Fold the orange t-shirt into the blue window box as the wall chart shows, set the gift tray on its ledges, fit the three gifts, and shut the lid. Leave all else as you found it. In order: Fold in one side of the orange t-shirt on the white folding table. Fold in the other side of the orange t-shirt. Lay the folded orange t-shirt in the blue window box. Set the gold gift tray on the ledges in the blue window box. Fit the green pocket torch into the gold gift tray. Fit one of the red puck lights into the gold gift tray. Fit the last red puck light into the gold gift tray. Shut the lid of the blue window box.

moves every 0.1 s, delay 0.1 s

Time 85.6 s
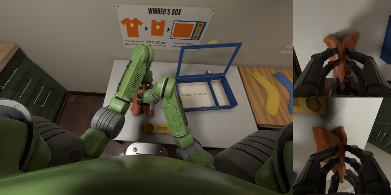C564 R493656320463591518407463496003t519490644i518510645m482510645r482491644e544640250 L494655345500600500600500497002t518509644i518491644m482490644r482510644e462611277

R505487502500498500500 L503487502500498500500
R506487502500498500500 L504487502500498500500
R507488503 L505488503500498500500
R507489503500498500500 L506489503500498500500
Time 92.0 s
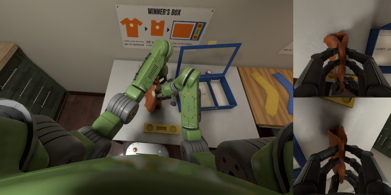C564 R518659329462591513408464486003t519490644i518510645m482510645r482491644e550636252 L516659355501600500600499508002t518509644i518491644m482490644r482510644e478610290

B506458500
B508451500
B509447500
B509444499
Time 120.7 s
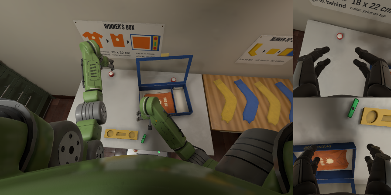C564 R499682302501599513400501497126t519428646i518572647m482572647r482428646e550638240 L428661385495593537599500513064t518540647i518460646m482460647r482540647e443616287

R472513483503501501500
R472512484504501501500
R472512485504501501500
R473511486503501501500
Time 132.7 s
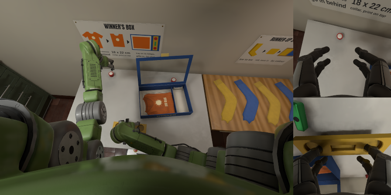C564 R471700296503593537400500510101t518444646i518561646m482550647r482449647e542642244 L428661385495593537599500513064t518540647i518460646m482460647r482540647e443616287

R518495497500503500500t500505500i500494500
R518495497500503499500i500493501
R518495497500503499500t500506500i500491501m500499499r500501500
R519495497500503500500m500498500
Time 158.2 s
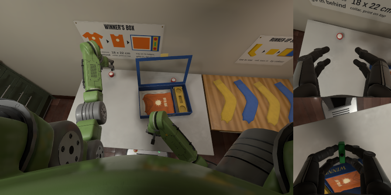C564 R513690285499600500403500524012t518485645i518513645m482514645r482486645e560638225 L427662385495593537599500513064t518540647i518460646m482460647r482540647e443616287

R527492517500497499500
R528493519500497499500
R528493520501496500500
R528494522501496500500
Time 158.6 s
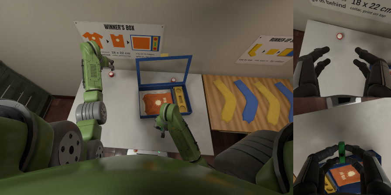C564 R525686293499600500402499519012t518485645i518513645m482514645r482486645e555637224 L427662385495593537599500513064t518540647i518460646m482460647r482540647e443616287

R528496523500497499500
R528497525500497499500
R527498525501496499500
R526499525501496499500
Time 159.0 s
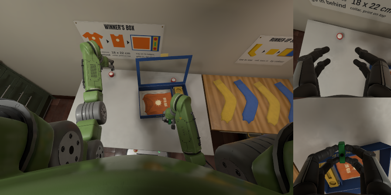C564 R537685304499600500401499514012t518485645i518513645m482514645r482486645e549638231 L428662385495593537599500513064t518540647i518460646m482460647r482540647e443616287

R524500526500497499500
R523501526500497499500
R522502526501497499500
R520503526501497500500
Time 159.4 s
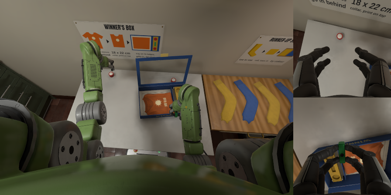C564 R549686317500600500400500508012t518485645i518513645m482514645r482486645e547638242 L427662385495593537599500513064t518540647i518460646m482460647r482540647e443616286

R518504525501496500500
R516504524501496499500
R515505523501497499500t500512495
R513506521500498500500
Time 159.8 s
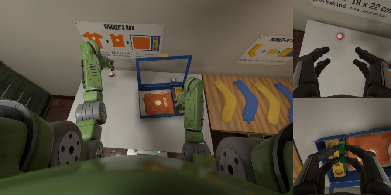C564 R556687327500600500400500503012t518485645i518514645m482514645r482486645e549638253 L427662385495593537599500513064t518540647i518460646m482460647r482540647e443616286

R511506520500497500500
R510507519501497500500
R508507518501497499500
R506508515
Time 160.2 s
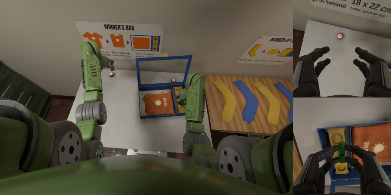C564 R560691336499600500400499499012t518485645i518514645m482514645r482486645e550637261 L427662385495593537599500513064t518540647i518460646m482460647r482540647e443616286

R505508514501498500500
R504508512501497500500
R503508510
R502507509501498500500
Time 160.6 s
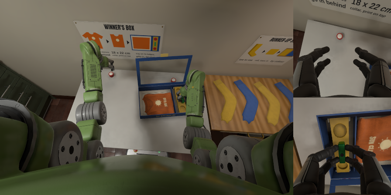C564 R562695343500600500400500495012t518485645i518514645m482514645r482486645e551637267 L427662384495593537599500513064t518540647i518460646m482460647r482540647e443616286

R501507507500498500500
R501506506500498500500
R500506504
R500504502501499500500
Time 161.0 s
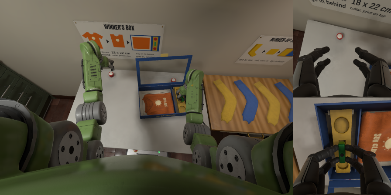C564 R563698346500600499400500492012t518485645i518514645m482514645r482486645e552636270 L427662384495593537599500513064t518540647i518460646m482460647r482540647e443616286

hold
hold
hold
R500500498
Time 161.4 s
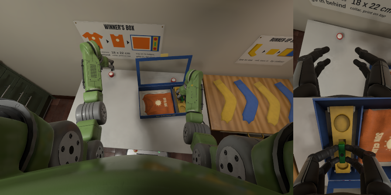C564 R563699347500600500400500492012t518485645i518514645m482514645r482486645e552636270 L427662384495593537599500513064t518540647i518460646m482460647r482540647e443616286

R499502498 L500499499
R499504498
R499505499
R500505499
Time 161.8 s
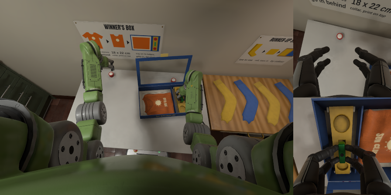C564 R563701346500600500400500492012t518485645i518514645m482514645r482486645e551637270 L427662384495593537599500513064t518540647i518460646m482460647r482540647e443616286

R500505499
R500505499
R500504499
R500504499
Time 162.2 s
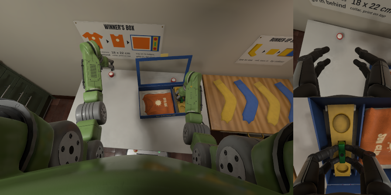C564 R562703346500600500400500492012t518485645i518514645m482514645r482486645e551637270 L427662384495593537599500513064t518540647i518460646m482460647r482540647e443616286

R500503499
R500502499
hold
hold
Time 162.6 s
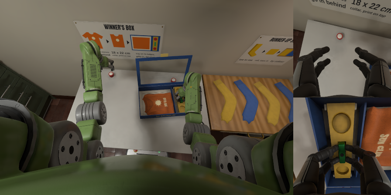C564 R562705346500600500400500492012t518485645i518514645m482514645r482486645e552637270 L427662384495593537599500513064t518540647i518460646m482460647r482540647e443616286

R500499499
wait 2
Rt500506498i500492497m500491497r500510496
Rt500499500i500499500m500499500r500501500
Ri500501500m500501500r500499500
Rt500499500i500501500m500501500r500499500
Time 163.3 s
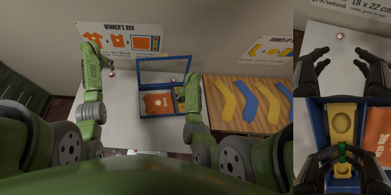C564 R562705346500600500400500492016t518483645i518515645m482516645r482484645e551637270 L427662384495593537599500513064t518540647i518460646m482460647r482540647e443616286

Rt500498500i500502500m500502500r500498500
Rt500497500i500502500m500502500r500498500
Ri500502500r500498500
Rt500498500i500504500m500503500r500497500
Rt500498501i500504501m500504501r500496501
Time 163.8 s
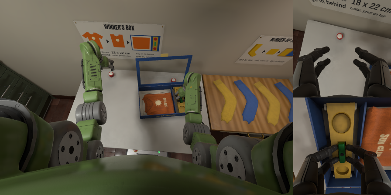C564 R562705346500600500400500492021t518480645i518517645m482518646r482482645e552637270 L427662384495593537599500513064t518540647i518460646m482460647r482540647e443616286

Rt500498501i500504501r500496501
R500497499t500498501i500503501m500503501
R500494499
R500490499t500499500r500499500
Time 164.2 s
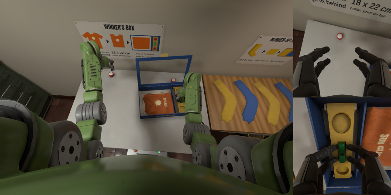C564 R562704346500600500400500492027t518478646i518522646m482522646r482478646e551637270 L427662384495593537599500513064t518540647i518460646m482460647r482540647e443616286

R500487498i500501500
R500485498
R500483499
R500487499
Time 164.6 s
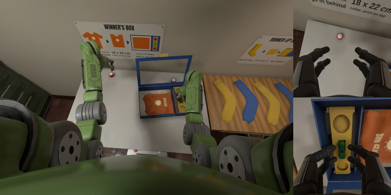C564 R562698346500600501400500492029t518477646i518523646m482522647r482478646e551636269 L427662384495593537599500513064t518540647i518460646m482460647r482540647e443616286

R500493500
hold
hold
hold
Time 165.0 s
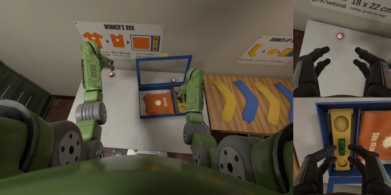C564 R562696346500600500400500492029t518477646i518523646m482522647r482478646e551636270 L427662384495593537599500513064t518540647i518460646m482460647r482540647e443616286

R501498499500497500500t500498500i500502500m500502500r500498500
R501496499501493501500t500497500i500503500m500503500r500497500
R501495499501491501500m500503500r500497500
R502494500501490501500t500497500i500503500m500503500r500497500
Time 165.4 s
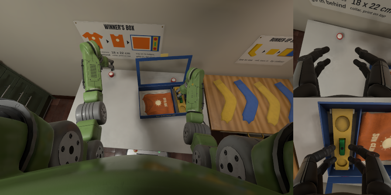C564 R563695346499600501401499485033t518475646i518525646m482524647r482476646e552636269 L427662384495593537599500513064t518540647i518460646m482460647r482540647e443616286

R502494501501489501500m500503500
R503494501501488502500t500497500i500503500m500503500r500497500
R504494502501486502500
R505494503502486502500t500497500i500503500m500503500r500497500
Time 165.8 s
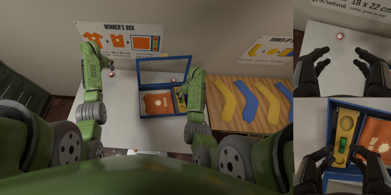C564 R564692347496600502406497465040t518472646i518528646m482528647r482472646e553635270 L427662384495593537599500513064t518540647i518460646m482460647r482540647e443616286

R506495503502486501500
R507495504501485501500t500498500i500503500m500503500r500497500
R507495505501484502500t500498500
R508495506502484502500t500497500i500503500m500503500r500497500
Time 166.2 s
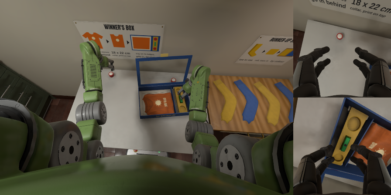C564 R566690349494600503415496447045t518469646i518530646m482530647r482470647e554633273 L427662385495593537599500513064t518540647i518460646m482460647r482540647e443616286

R510496506502484502500
R510496507502483502500t500498500i500503500m500503500r500497500
R511497507502483502500t500498500r500497500
R511497508502483502500t500497500i500503500m500503500r500497500
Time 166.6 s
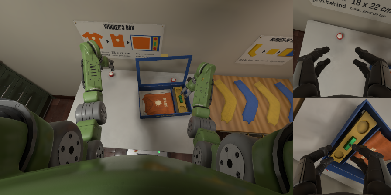C564 R570689353490599503432495427050t518467646i518533646m482533647r482467646e557631276 L427662384495593537599500513064t518540647i518460646m482460647r482540647e443616286

R512498508502483501500i500503500r500497500
R512499508502484501500t500498500i500503500m500503500
R512499508502484502500t500498500i500503500m500503500r500497500
R512499507502484502500t500497500i500503500m500503500r500497500
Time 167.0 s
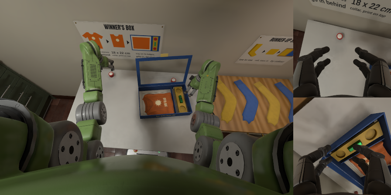C564 R575688357486599503452496412056t518464646i518536646m482536647r482464646e561628282 L427662384495593537599500513064t518540647i518460646m482460647r482540647e443616286

R512500507502484502500t500497500i500503500m500503500r500497500
R512501507502485501500
R511500507502486501500t500498500i500503500m500503500r500497500
R510501506501486501500t500497500m500503500r500497500
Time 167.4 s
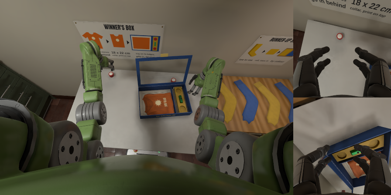C564 R581689360483598502475497403061t518461646i518539646m482539647r482461646e565624287 L427662384495593537599500513064t518540647i518460646m482460647r482540647e443616286

R509501506501487501500i500503500m500503500r500497500
R509501505502488501500t500497500
R508501504502489501500i500503500m500503500r500497500
R507501503501489501500t500498500
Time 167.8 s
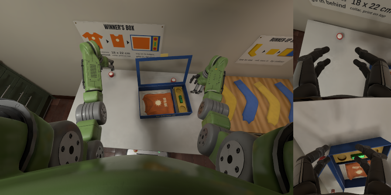C564 R585690363481598500495499400067t518458646i518542646m482542647r482458646e568620292 L427662384495593537599500513064t518540647i518460646m482460647r482540647e443616286

R506501503501490501500t500497500i500503500m500503500r500497500
R505500502501492501500t500498500
R503500501
hold
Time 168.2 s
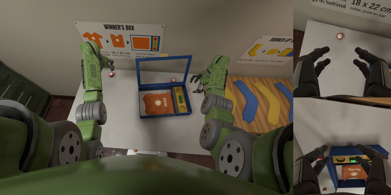C564 R587690365479598498508500400073t518455646i518544646m482544647r482456646e570617295 L427662384495593537599500513064t518540647i518460646m482460647r482540647e443616286

hold
hold
B503500500
B511500500
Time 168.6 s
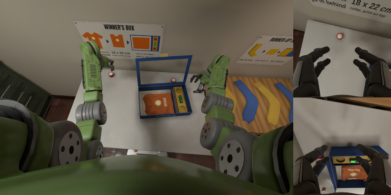C564 R587690365479598498508500400073t518455646i518545646m482545647r482455646e570617296 L427662384495593537599500513064t518540647i518460646m482460647r482540647e443616286

B523500500
B533500500
B539500501
B541500501
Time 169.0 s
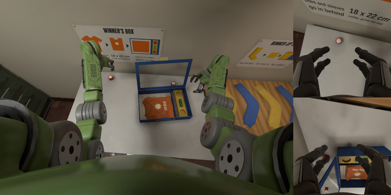C564 R587690366479598498508500400073t518455646i518545646m482545647r482455646e571617297 L427662385495593537599500513064t518540647i518460646m482460647r482540647e443616288

B538500500
B531500500
B520500500
B509500500
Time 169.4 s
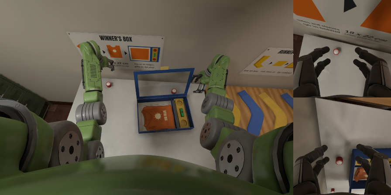C564 R587691363479598497508499400073t518455646i518545646m482545647r482455646e570618292 L427663382495593536599500513064t518540647i518460646m482460647r482540647e442616282

hold
hold
hold
hold
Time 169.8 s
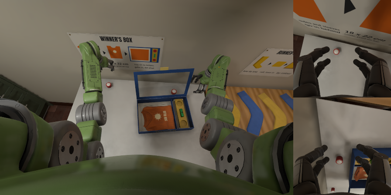C564 R587690365479598499508500400073t518455646i518545646m482545647r482455646e570618297 L427661385495593537599500513064t518540647i518460646m482460647r482540647e443616287

hold
hold
hold
hold
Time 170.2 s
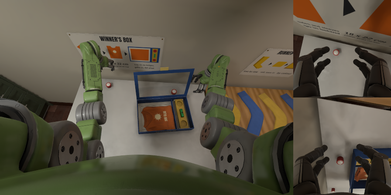C564 R587691365479598498508500400073t518455646i518545646m482545647r482455646e570617294 L427662384495593536599500513064t518540647i518460646m482460647r482540647e442616285

hold
hold
L500499500
hold
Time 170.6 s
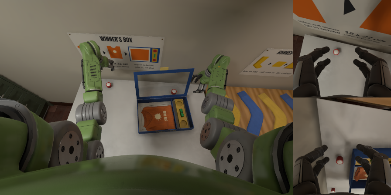C564 R587690365479598498508500400073t518455646i518545646m482545647r482455646e570618296 L427662385495593537599500513064t518540647i518460646m482460647r482540647e443616286

R499499500e500503501 Le500503502
Re500507501 Le500505502
Re500508501 Le500506503
Re500508501 Le500506503
